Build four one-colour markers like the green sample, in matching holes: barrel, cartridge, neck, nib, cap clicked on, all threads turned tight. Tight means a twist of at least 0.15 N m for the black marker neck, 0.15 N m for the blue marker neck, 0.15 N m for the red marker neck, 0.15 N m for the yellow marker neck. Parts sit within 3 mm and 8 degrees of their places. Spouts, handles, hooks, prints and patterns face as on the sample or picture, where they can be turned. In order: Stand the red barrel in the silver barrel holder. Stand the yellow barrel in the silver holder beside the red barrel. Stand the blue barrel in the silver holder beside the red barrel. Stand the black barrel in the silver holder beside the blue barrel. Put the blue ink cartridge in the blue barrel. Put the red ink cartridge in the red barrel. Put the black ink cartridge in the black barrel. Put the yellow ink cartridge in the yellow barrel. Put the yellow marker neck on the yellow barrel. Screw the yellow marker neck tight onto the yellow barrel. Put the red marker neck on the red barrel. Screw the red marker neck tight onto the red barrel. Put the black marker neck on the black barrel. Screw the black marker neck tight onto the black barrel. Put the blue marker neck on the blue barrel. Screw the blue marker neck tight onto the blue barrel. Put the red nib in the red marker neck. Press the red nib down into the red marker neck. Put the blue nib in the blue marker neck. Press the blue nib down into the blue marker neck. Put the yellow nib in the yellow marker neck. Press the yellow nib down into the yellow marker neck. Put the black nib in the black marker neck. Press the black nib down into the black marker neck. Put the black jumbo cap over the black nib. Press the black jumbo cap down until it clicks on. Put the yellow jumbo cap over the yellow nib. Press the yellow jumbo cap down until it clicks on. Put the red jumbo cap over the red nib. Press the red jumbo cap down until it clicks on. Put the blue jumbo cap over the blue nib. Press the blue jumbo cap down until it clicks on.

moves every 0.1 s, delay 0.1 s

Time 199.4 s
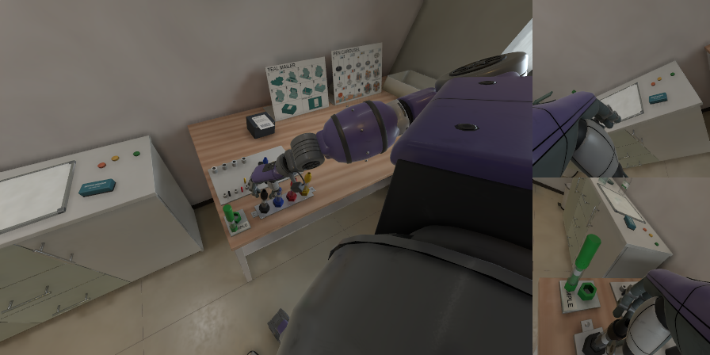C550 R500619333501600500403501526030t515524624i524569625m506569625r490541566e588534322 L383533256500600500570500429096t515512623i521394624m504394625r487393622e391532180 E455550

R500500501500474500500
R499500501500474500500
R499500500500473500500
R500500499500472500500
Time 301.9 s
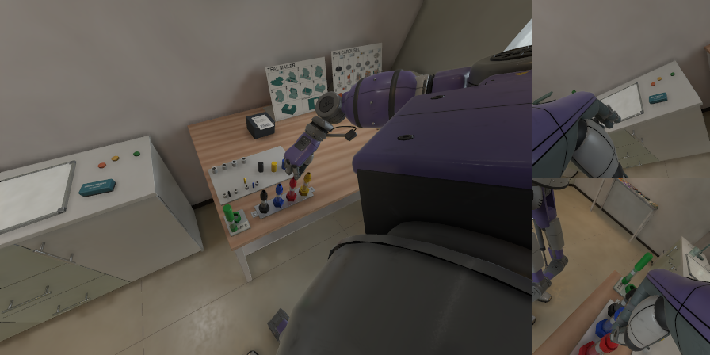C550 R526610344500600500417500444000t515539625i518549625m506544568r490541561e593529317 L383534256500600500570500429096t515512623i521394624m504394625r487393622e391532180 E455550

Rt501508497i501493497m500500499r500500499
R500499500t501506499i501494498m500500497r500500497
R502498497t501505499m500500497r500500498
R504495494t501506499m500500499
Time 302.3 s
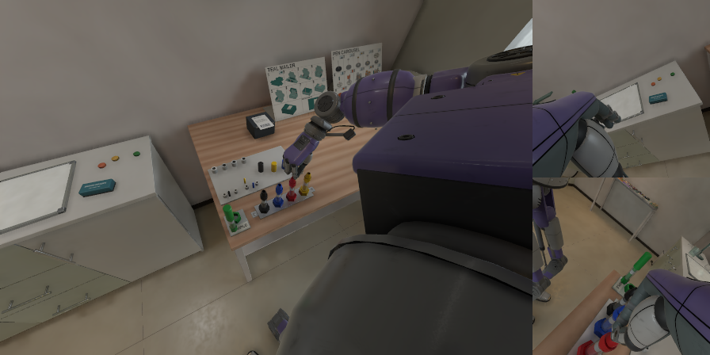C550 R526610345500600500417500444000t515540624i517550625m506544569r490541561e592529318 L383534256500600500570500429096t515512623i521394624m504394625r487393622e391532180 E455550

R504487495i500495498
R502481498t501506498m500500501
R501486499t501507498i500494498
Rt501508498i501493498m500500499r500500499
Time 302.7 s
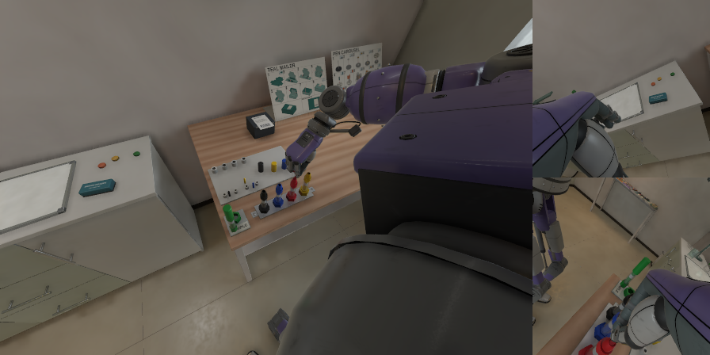C550 R527605343500600500417500444000t514540625i517551625m506544568r490541560e595527315 L383533256500600500570500429096t515512623i521394624m504394625r487393622e391532180 E455550

Rt501508497i501491497r500501498
Rt502509497m500500497
Rt502508497m500501498r500501498
Rt502504499i501497499m500501500r500500501
Rt501503499m500500502r500499502
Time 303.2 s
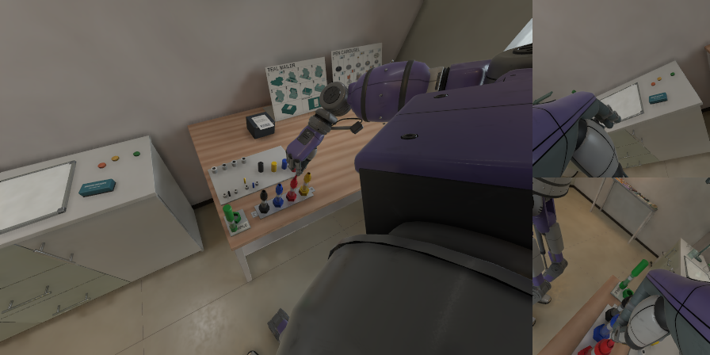C550 R527604343500600500417500444000t514540625i517550625m506544565r490542558e595527315 L383534256500600500570500429096t515512623i521394624m504394625r487393622e391532180 E455550

Rt501502499i501500500m500499503r500499503
R500499500t501495499i499508501m500499504r500499504
R500498500t501487499i498519502m500500506r500499505
Rt500486500i497522501m500500506r500499505
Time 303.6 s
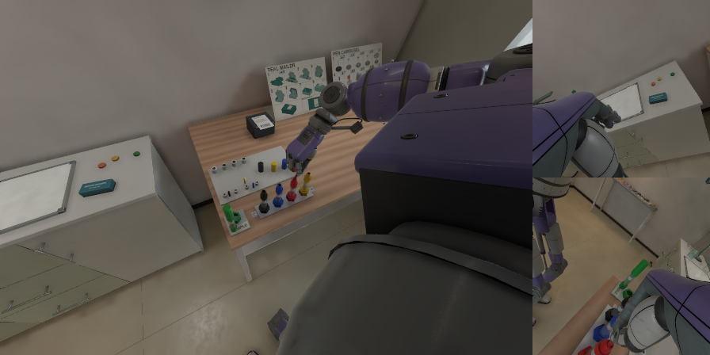C550 R527604343500600500417500444000t515537624i517552626m506543569r490541562e595527315 L383534256500600500570500429096t515512623i521394624m504394625r487393622e391532180 E455550

R499500503t500489500i498518500
R499501507i499507498
R500502509i500501498
R500502509
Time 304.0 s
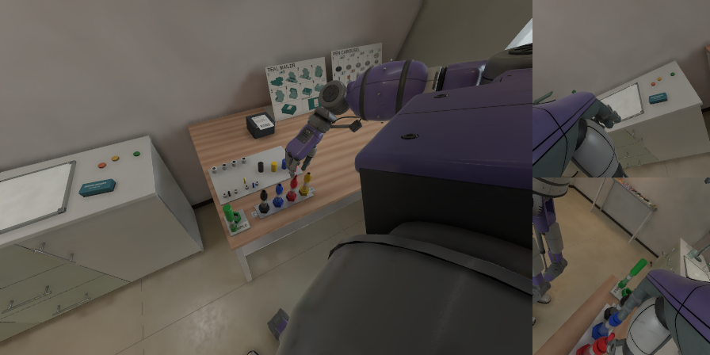C550 R527604345500600500417500444018t515525624i515571626m506544574r490540566e594527315 L383534256500600500570500429096t515512623i521394624m504394625r487393622e391532180 E455550

R500501505
Rt500501500
hold
hold
R500500500500507500500
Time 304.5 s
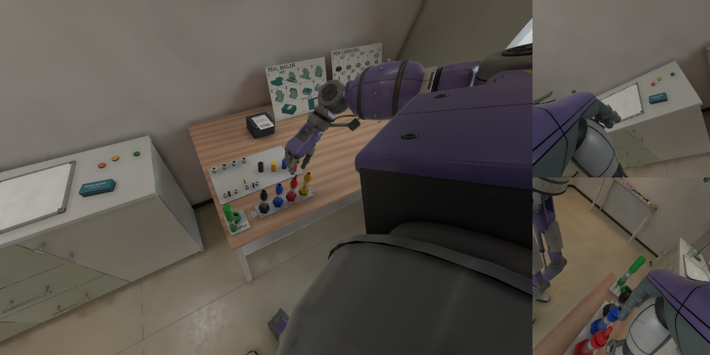C550 R527604346500600500417500444017t515525624i515569625m506544574r490540566e593528316 L383534256500600500570500429096t515512623i521394624m504394625r487393622e391532180 E455550

R500500500500513500500
R501500499500516500500
R501500498500516500500
R500500499500516500500
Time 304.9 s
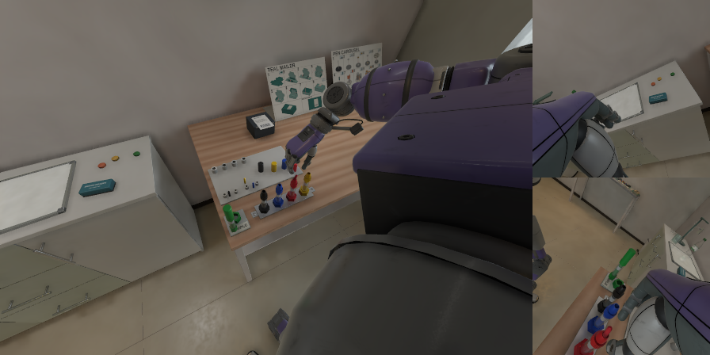C550 R527604346500600500408500461016t515525624i515569625m506544574r490540566e596526314 L383534256500600500570500429096t515512623i521394624m504394625r487393622e391532180 E455550

R500500499500516500500e508496490
R501500499500516501500
R500500499500516501500
R501500499500516500500
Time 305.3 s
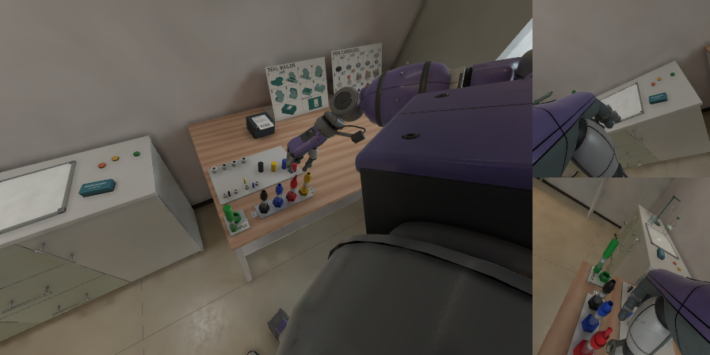C550 R527604346500600500401500485016t515525624i515569625m506544574r490540566e599524309 L383534256500600500570500429096t515512623i521394624m504394625r487393622e391532180 E455550

R500500499500515500500
R500500499500516500500
R501500499500517500500
R501500499501517500500
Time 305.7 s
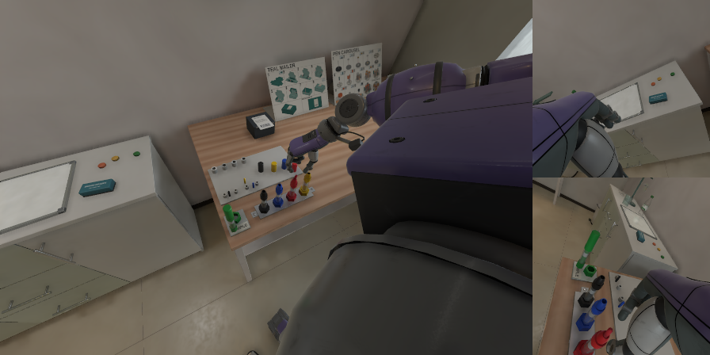C550 R528604345500600500400500510016t515525624i515569625m506544574r490540566e601520306 L383534256500600500570500429096t515512623i521394624m504394625r487393622e391532180 E455550

R500500499501515500500
R499500499500509500500
hold
hold
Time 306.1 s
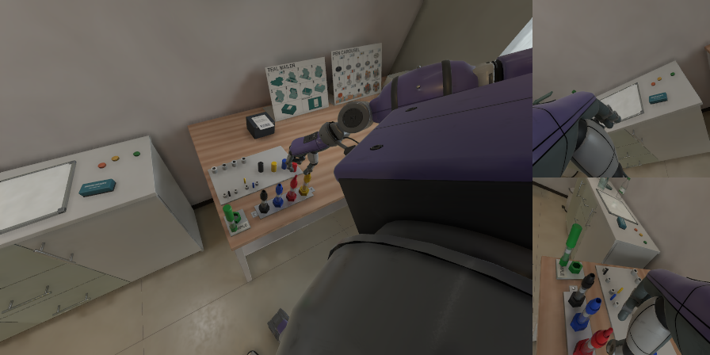C550 R528604345500600500404500527016t515525624i515569625m506544574r490540566e601516305 L383534256500600500570500429096t515512623i521394624m504394625r487393622e391532180 E455550

R501500500500500500500
Rt500501500i500499500
R500499500t500504500i500496500
R500498500500499500500
R500498499500493500500i500496500
